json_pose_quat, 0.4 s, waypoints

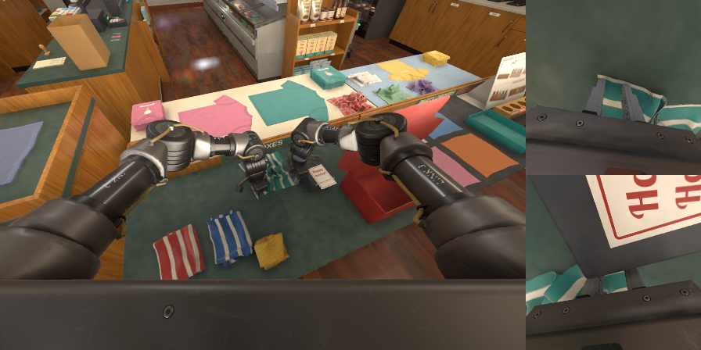R 596 -151 814, 0 0 -100, -94 -34 0, 29. L 521 24 814, 2 -3 -100, 87 50 0, 26. Base. Head 0 54. Camera 122 0 1506, 58 0 -81, 0 -100 0
{"right": {"position": [0.596, -0.151, 0.814], "rotation": [0.000, 0.819, -0.574, 0.000], "gripper": 0.029}, "left": {"position": [0.521, 0.024, 0.814], "rotation": [0.015, 0.502, 0.865, -0.008], "gripper": 0.026}, "base": [0.000, 0.000, 0.000], "head": [-0.001, 0.950]}

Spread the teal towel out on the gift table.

{"right": {"position": [0.596, -0.152, 0.813], "rotation": [0.001, 0.819, -0.573, 0.000]}, "left": {"position": [0.522, 0.024, 0.813], "gripper": 0.030}, "head": [-0.002, 0.949]}
